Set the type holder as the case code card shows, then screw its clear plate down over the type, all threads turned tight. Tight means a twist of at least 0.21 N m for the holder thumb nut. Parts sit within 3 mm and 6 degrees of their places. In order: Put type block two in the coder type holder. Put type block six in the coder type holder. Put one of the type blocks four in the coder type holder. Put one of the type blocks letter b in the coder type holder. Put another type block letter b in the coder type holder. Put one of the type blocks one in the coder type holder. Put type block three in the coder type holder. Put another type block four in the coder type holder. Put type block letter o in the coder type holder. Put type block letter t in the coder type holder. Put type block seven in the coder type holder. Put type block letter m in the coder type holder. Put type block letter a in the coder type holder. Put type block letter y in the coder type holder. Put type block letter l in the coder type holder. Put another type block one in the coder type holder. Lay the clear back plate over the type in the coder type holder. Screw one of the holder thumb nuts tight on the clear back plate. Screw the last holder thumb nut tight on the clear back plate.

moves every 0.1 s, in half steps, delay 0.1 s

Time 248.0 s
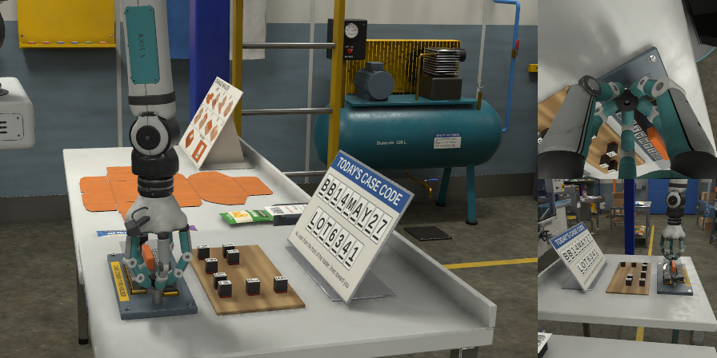C514 R456620579500600500472500596023t500480646i519494646m512516645r489516646l481495646e438457582

R496496499500608500500t500510495i485505491m492490493r509487491l516503491
R496496499500606500500t500511494i483506490m491488492r510485490l518503490
R496496499500604500500t500512494i482506490m490488492r511484489l519503489
R496496499500604500500
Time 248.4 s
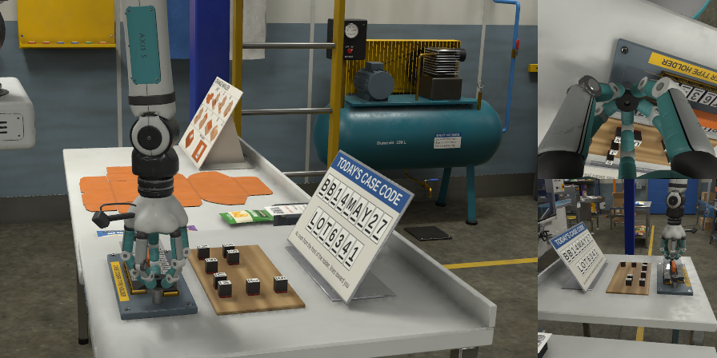C514 R456620579500600500547500588023t500480645i519494645m512516645r489516646l481495646e438457582

R496496499500604500500
R498496499500604500500
R498496499500606500500
R496496499500608500500
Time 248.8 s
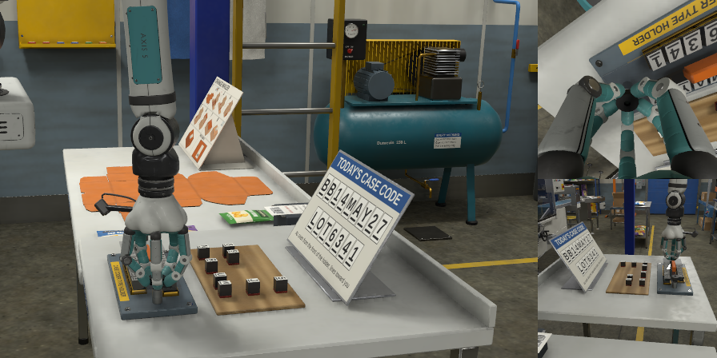C514 R456620579500600499595500530023t500481645i519495646m511516645r489516646l481495646e438457582

R496496499500608500500
R496496499500608500500l519502489
R496496499500608500500
R496496499501610498500
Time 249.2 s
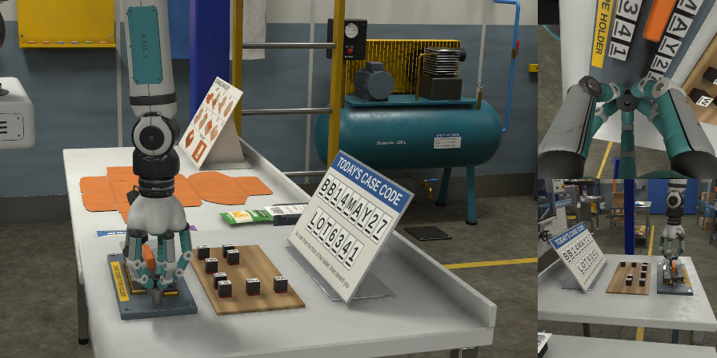C514 R456620579500600499588500452023t500481645i519494646m512516645r489516646l481495646e438457582

R497496501501610498500
R497496501502608501500i482506489m488489492r509483489l519500490
R498496499502608501500
R498496499500610500500i482508489m485490491r506482490l520498490
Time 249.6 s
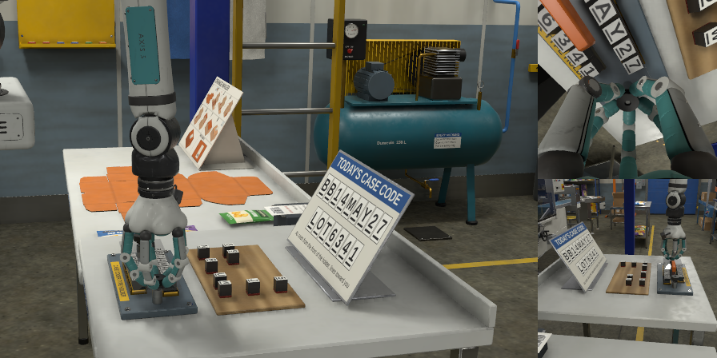C514 R456620579499600500527501404023t500480645i519492646m514514645r492517645l481496645e438457581

R500496500500610500500i483510489m484492491r504482490l519497490
R500496500500610500500i484513489m481493491r502480490
R496496499500612500500i488515490r499478489l519496490
R498496499500612500500t500512493i490519491r496477490l520492490
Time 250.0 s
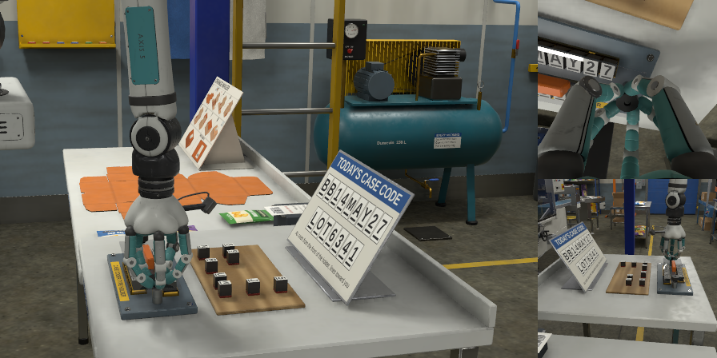C514 R456620579500600501450500413022t500481645i514487644m514513645r497519645l481499645e438457581

R497496501500596500500i491522491m484494492r493476490l521490490
R497496501500566500500i492523491m483495492r493475490l522487490
R498498499500494500500
Rt501512493m481497492
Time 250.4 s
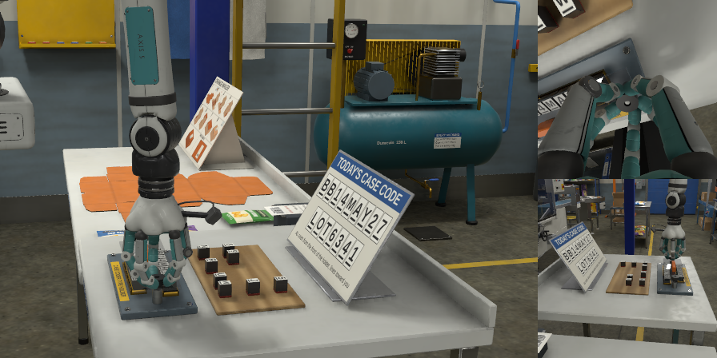C514 R456620579500600501412500452023t500481645i514487644m515512644r499519644l481500645e439457581

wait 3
Rt501511494i490515492m485496493r499480491l519496490
Rt500504498i496508497m494498498r501493497l508498497
Rt500499500i501500500m500501500r499500500l500499500
Rr499500500l500499500
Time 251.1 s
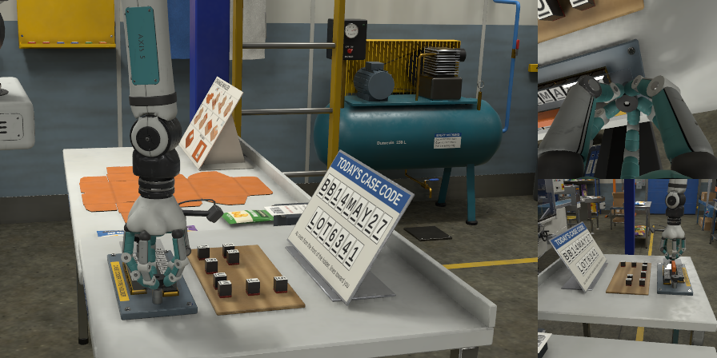C514 R456620579499600501419500441023t500481645i514487644m513513645r498520645l480499645e439457581

Rt500499500i501501500m499501500r498500500l499498500
Rt500499500i501501500m499501500
Rt500498500i503501500m500502500r497501500l498498500
Rt500494500i508501500m503506500r492505500l494495500
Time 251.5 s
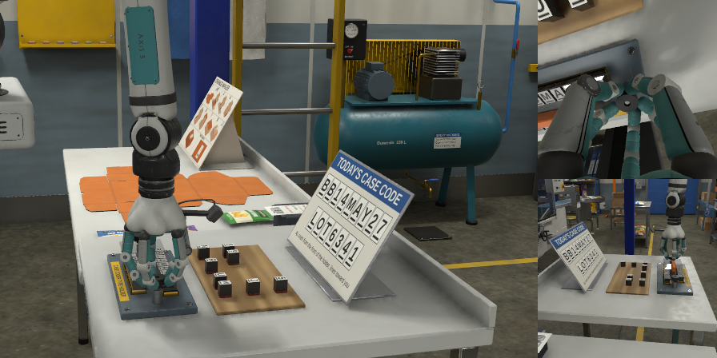C514 R456620579500600501418500442027t500478646i516486645m515515645r497522645l478498646e439457581

Rt500490501i515500501m505512501r488509501l490493501
Rt500488501i516501502m506513501r485508502l489493501
R498498499t500487501i515500502m507512501r487507502l489494501
Rt500488500i512499501m507510501r489507501l489495500
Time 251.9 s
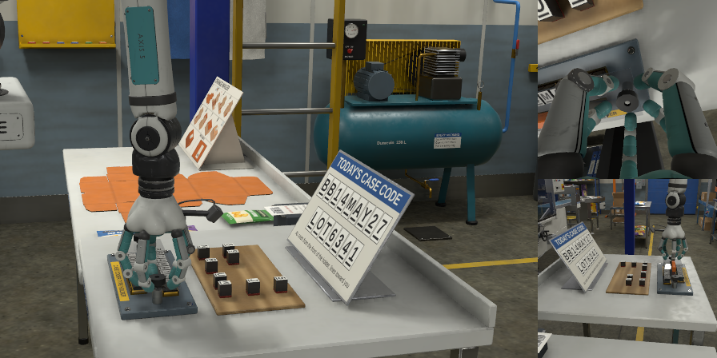C514 R456620579500600501418500442051t500467646i531488646m520527646r483529646l468491646e439457581

Rt500489500i511498500m506509500r492508500l490496500
Rm504506500l493497500
Rt500497500r497503500
hold
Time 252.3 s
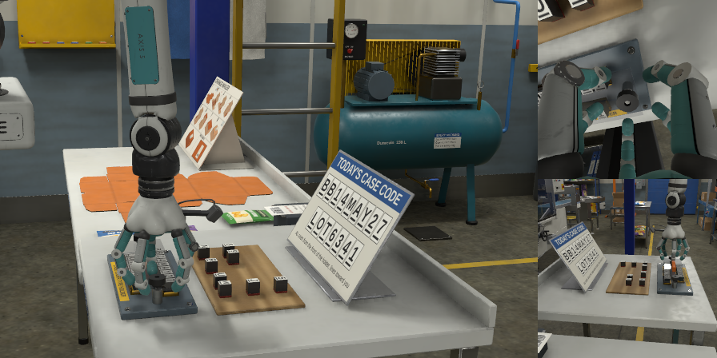C514 R456620579500600501418500442074t500454647i543486646m527536646r474537646l458486646e438457581

hold
R498496499
R498494499
R498484499
R498470499
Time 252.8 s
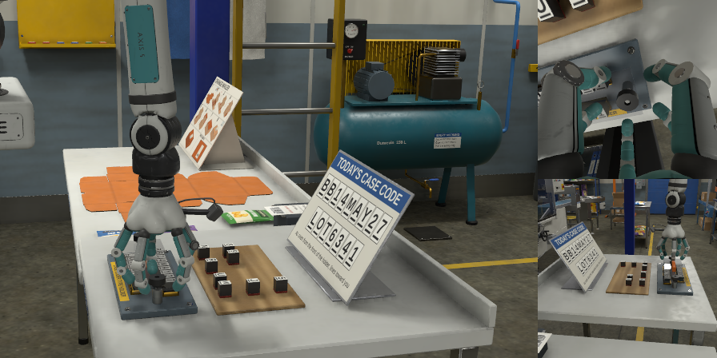C514 R456619579500600501418500442075t500454647i544486646m527537646r473537647l457486647e438457581

R498448499
R496432499
R498420499
R498414499
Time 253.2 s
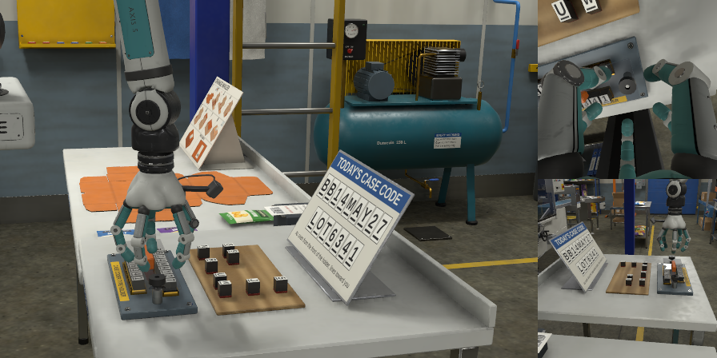C514 R456608579500600501418500442075t500454647i544486646m527537646r473537647l457486647e429449583

R500416500
R498426499
R498442499
R498458499
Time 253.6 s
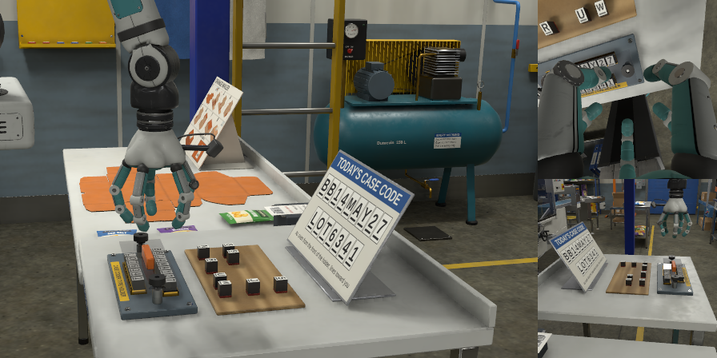C514 R456591579500600501418500442075t500454647i544486646m527537646r473537647l457486647e412438585

R499474497
R501486498
R501494498
hold
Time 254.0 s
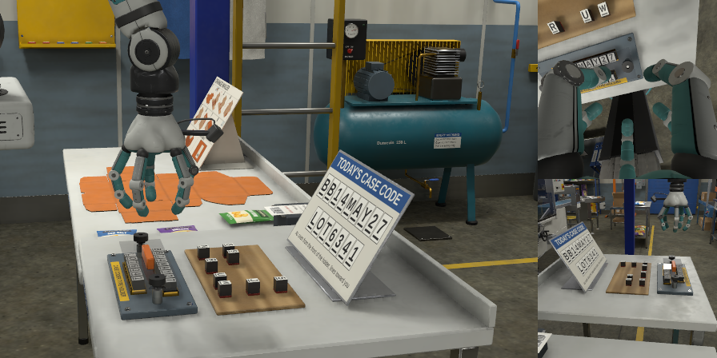C514 R456586579500600501418500442075t500454647i544486646m527537646r473537647l457486647e406435586

hold
hold
hold
hold
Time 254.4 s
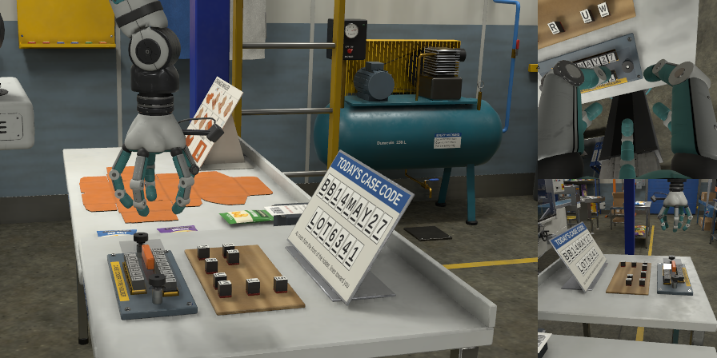C514 R456586579500600501418500442075t500454647i544486646m527537646r473537647l457486647e406435586

hold
hold
hold
hold
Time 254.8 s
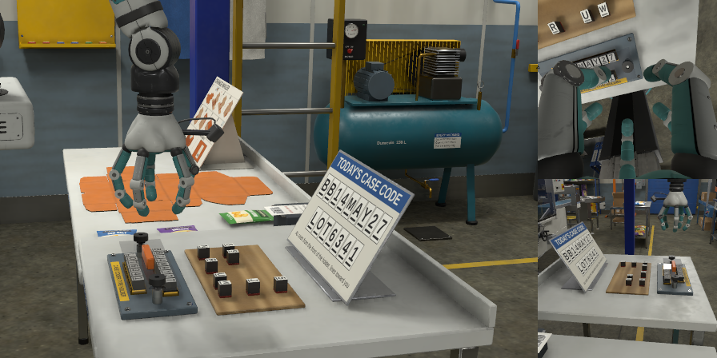C514 R456586579500600501418500442075t500454647i544486646m527537646r473537647l457486647e406435586

done
